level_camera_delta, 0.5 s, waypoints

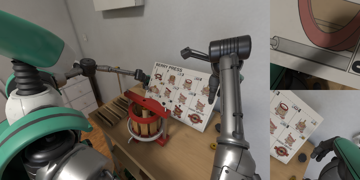R 259 288 359, 0 100 0, 70 0 71, 44, tips 15 17 125, 24 76 126, 6 77 126, -10 40 66, -21 39 60. L 56 547 874, -17 87 46, -92 2 -39, 16, tips 17 -25 106, 17 -69 108, 6 -43 75, -10 -40 66, -21 -39 60. Base. Camera 580, -5 54 84, 100 10 0

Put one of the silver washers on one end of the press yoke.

R500500500500500500501t500500500i500500500m500500500l500500500 L502501504501512500499t500500500i500500500m500500500r499500500l500500500 B500500500
